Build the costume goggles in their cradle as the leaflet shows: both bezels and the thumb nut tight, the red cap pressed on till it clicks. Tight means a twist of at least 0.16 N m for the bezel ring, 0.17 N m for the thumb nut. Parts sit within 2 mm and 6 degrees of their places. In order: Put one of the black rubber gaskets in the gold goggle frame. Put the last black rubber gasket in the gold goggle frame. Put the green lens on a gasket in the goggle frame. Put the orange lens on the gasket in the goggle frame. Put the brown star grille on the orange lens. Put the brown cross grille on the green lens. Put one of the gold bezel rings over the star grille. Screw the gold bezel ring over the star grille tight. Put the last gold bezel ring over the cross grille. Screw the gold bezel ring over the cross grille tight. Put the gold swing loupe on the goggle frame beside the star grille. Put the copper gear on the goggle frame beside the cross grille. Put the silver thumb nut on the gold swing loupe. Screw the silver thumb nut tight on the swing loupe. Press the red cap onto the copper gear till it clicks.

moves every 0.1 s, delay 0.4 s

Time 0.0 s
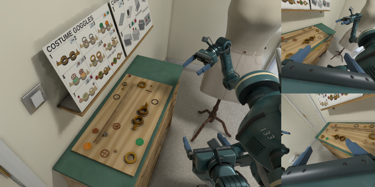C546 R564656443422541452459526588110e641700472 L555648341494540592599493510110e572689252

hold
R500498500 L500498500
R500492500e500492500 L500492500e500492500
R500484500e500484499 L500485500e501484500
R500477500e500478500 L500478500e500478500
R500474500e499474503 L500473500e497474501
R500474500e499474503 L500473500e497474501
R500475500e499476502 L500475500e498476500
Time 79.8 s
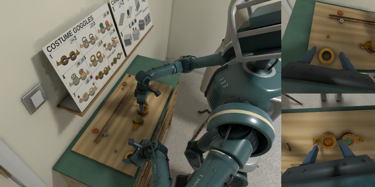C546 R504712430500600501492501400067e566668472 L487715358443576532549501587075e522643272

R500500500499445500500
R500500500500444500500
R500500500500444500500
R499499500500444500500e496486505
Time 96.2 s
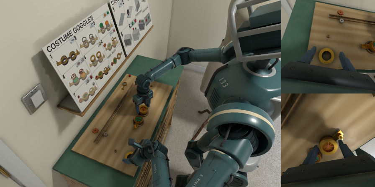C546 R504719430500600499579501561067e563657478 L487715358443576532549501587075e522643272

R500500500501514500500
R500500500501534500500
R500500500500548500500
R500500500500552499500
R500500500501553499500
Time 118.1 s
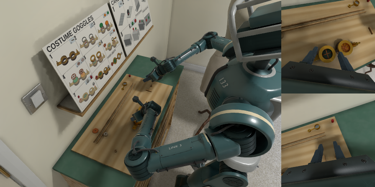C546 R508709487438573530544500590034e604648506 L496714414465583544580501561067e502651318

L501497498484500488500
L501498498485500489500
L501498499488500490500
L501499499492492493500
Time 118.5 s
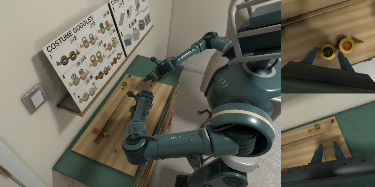C546 R508710487438573530544500590034e604648506 L496713413483596521580501560067e499645327

L500499500496472496500
L500500500498455499500
L500500500499447500500
L500501500500446500500
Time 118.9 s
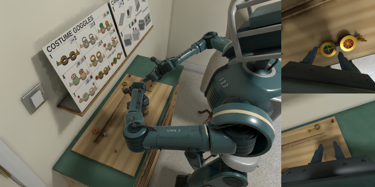C546 R508710487438573530544500590034e604648506 L496712413499600502579500561067e499642337

L500500500500447500500e501504498
L500500500500446500500
L500500500499445500500
L500501500499446500500
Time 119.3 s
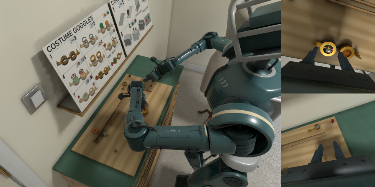C546 R508710487438573530544501590034e604648506 L497712413501600500527500596067e500645339

L500500500500446500500e501505499
L500500500500447500500
L499499500500446500500
L500500500500445500500
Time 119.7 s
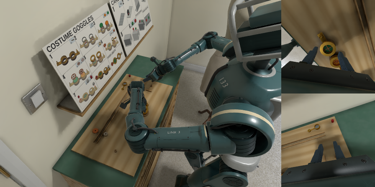C546 R508710487438573530544500590034e604648506 L497712413500600500451500587067e501647338

L501500500500446499500
L500500500499446499500e503507500
L500501500499447500500
L500500500500446500500
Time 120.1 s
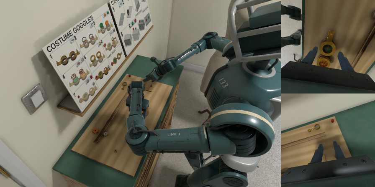C546 R508710487438573530544501590034e604649506 L496712413500600501404500528067e501650338

L500500500500446500500e503507499
L499500500500446500500
L500500500500446500500
L501500500500446500500
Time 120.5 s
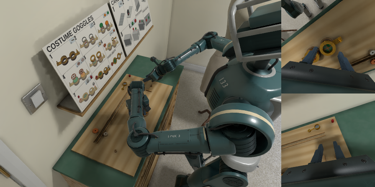C546 R508709487438573530544501590034e604648506 L497712413500600500412500453067e503653338

L500500500500446500500
L500500500500446499500e504508502
L500500500500446499500
L500500500500446500500
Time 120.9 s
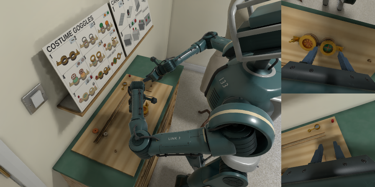C546 R508710487438573530544501590034e604648506 L496712412499600500471500404067e504657338

L500501500499446500500
L500500500499446500500e506510503
L500500500500447500500
L500500500500454500500
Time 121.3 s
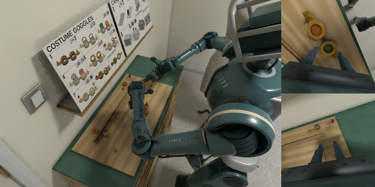C546 R508710487438573530544501590034e604648506 L497712413500600500547500411067e506661338

L500500500500474500500
hold
hold
L500500500500500500500
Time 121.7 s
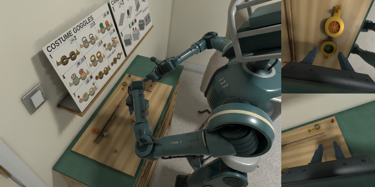C546 R508710487438573530544501590034e604649506 L497712412500600500595500469067e509666339

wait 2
L502509500
L502516501
L502518501
L501512501
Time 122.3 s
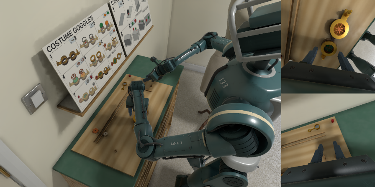C546 R508709487438573530544501590034e604649506 L496712413500600500599500483067e511667340

L500507500
hold
hold
hold
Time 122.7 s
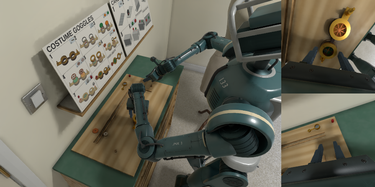C546 R508710487438573530544500590034e604649506 L497717413500600500599500483067e512669340

L500500500500500500489
hold
hold
hold
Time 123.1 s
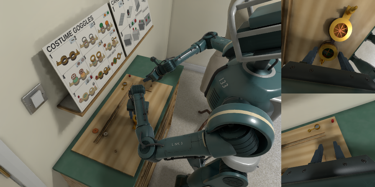C546 R508710487438573530544501590034e604649506 L497719413500600500599500483067e512670340

L500500500500512500500
L500500500500534500500e493490497
L500500500500550499500
L500500500500555499500
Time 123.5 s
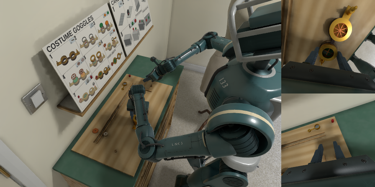C546 R508710487438573530544501590034e604649506 L497719413500600500599500483058e512670340

L500500500500556500500
L500500500500556500500e492487498
L499500500500557500500
L499500500500557500500
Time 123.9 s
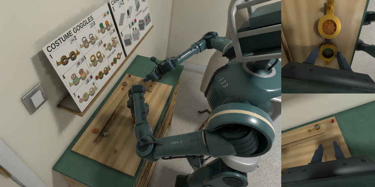C546 R508709487438573530544501590034e604648506 L497719413501600499578499437058e510667339

L499500500501556500500
L499500501501556500500e494488500
L499500501500556500500
L500500501500556500500
